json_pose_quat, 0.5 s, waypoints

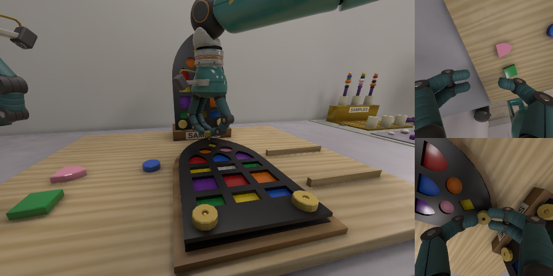R 554 22 872, 0 0 -100, 70 71 0, 14, tips 0 -17 129, 12 14 131, -12 15 131. L 376 299 934, 0 0 -100, -14 -99 0, 44, tips 0 31 129, 12 -30 130, -12 -30 131. Base. Camera 192 5 981, 95 5 -31, 6 -100 0
{"right": {"position": [0.554, 0.022, 0.872], "rotation": [0.001, 0.379, 0.925, 0.000], "gripper": 0.014, "thumb": [0.000, -0.017, 0.129], "index": [0.012, 0.014, 0.131], "middle": [-0.012, 0.015, 0.131]}, "left": {"position": [0.376, 0.299, 0.934], "rotation": [0.002, -0.997, 0.073, 0.003], "gripper": 0.044, "thumb": [0.000, 0.031, 0.129], "index": [0.012, -0.030, 0.130], "middle": [-0.012, -0.030, 0.131]}, "base": [0.000, 0.000, 0.000]}

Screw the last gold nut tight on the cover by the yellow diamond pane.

{"right": {"position": [0.554, 0.022, 0.865], "rotation": [-0.003, 0.316, 0.949, -0.001], "gripper": 0.000, "thumb": [0.000, -0.011, 0.126], "index": [0.012, 0.008, 0.128], "middle": [-0.012, 0.009, 0.128]}}
